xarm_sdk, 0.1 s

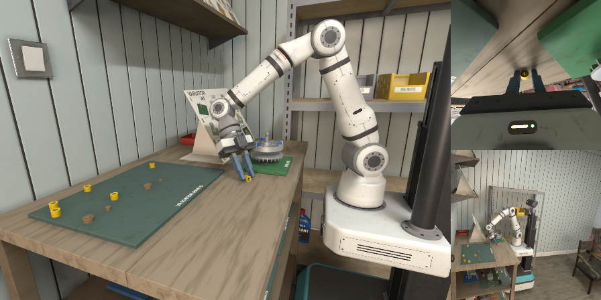R 399 244 856, -47 34 -81, -60 -80 1, 24. Base. Camera 200 888 1117, 37 -89 -26, -93 -38 -2
arm.set_servo_cartesian([398.8, 244.0, 855.7, 179.3, 35.6, -37.5])
arm.set_gripper_position(184)
base.move(0.0, 0.0, 0.0)

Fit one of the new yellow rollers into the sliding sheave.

arm.set_servo_cartesian([399.6, 244.7, 860.5, 179.2, 35.3, -37.7])
arm.set_gripper_position(186)
